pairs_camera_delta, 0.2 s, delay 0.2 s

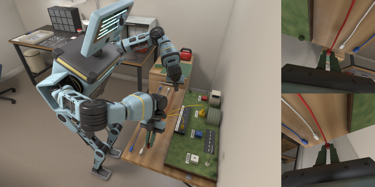R 41 240 841, -18 98 13, 88 22 -41, 12. L 244 -60 1213, 22 34 91, -95 -13 28, 12. Base. Camera 792, -2 -78 -62

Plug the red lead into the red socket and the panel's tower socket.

R: position x=+33 y=-61 z=+5 rotation rx=+16.5 ry=+17.7 rz=-7.0 grip=-12 | L: position x=+37 y=-28 z=-29 rotation rx=-23.3 ry=-6.3 rz=-3.2 grip=-12 | base forward=+0 left=+0 turn_left=+0.0
